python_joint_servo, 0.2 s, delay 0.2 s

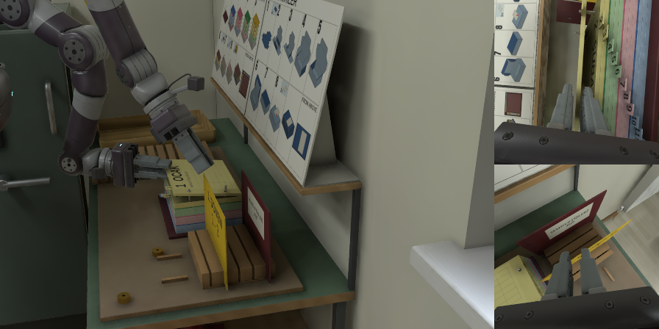R joints -6 29 32 99 72 -26 131, 526 -238 972, 48 -38 -79, -42 -89 17, 16. L joints -27 75 36 88 5 -106 87, 473 -2 875, 92 -38 -6, -3 10 -99, 16. Torso joints 783. Base. Camera 374 -1288 1391, 21 91 -37, 97 -23 -2
right.servo_j([-0.100, 0.508, 0.556, 1.724, 1.254, -0.462, 2.291])
right.gripper.move(0.016)
left.servo_j([-0.474, 1.317, 0.625, 1.544, 0.087, -1.851, 1.515])
left.gripper.move(0.016)
torso.move(0.783)
base.move(0.000, 0.000, 0.000)

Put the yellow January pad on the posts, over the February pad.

right.servo_j([-0.069, 0.745, 0.246, 1.632, 2.086, -0.572, 2.034])
left.servo_j([-0.358, 1.306, 0.687, 1.590, -0.033, -1.952, 1.470])
left.gripper.move(0.015)
